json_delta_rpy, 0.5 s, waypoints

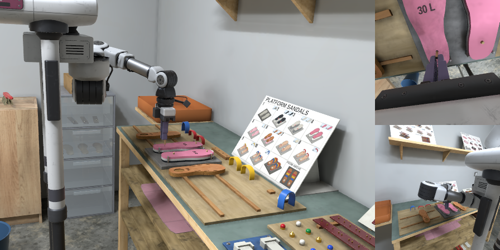R 532 52 85, 0 0 -100, 1 -100 0, 5. Base. Camera 50 -1341 508, 37 90 -25, 93 -37 6

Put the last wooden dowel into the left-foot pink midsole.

{"arm": {"position": {"x": 0.7, "y": -0.2, "z": -11.5}, "grip": 0.00}, "base": {"forward": -0.2, "left": 0.1, "turn_left": 0.0}}
